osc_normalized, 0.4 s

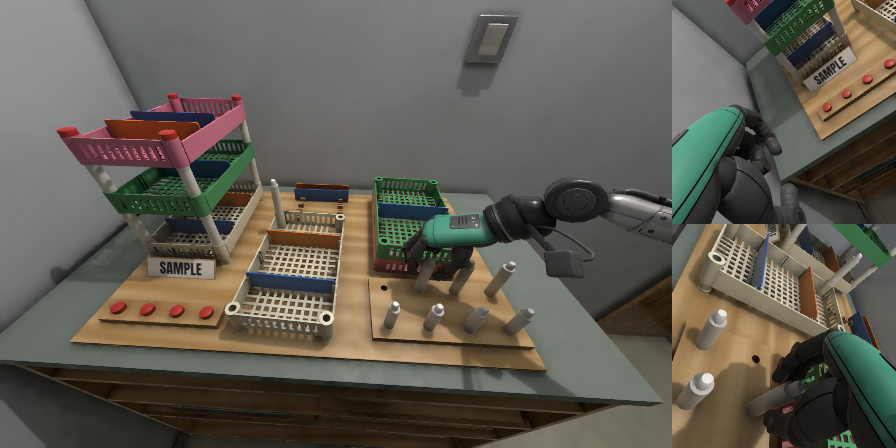R 393 -208 963, 5 7 -100, 48 87 8, 28, tips 15 25 125, 24 68 125, 6 68 125, -10 40 66, -21 39 59. L 227 445 1112, 0 0 -100, -99 15 0, 19, tips 17 -23 107, 17 -71 107, 7 -44 74, -10 -40 66, -21 -39 60. Base. Camera 148 -9 1296, 76 -9 -64, -10 -99 1

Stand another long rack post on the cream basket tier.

[0.000, -0.001, -0.007, 0.000, 0.000, 0.000, 0.58, -0.001, 0.033, 0.003, 0.001, -0.036, 0.002, 0.000, -0.027, 0.006, 0.000, 0.000, 0.000, 0.000, 0.000, 0.000, 0.000, 0.000, 0.000, 0.000, 0.000, 0.000, 0.61, 0.000, 0.000, 0.000, 0.000, 0.000, 0.000, 0.000, 0.000, 0.000, 0.000, 0.000, 0.000, 0.000, 0.000, 0.000, 0.000, 0.000, 0.000]
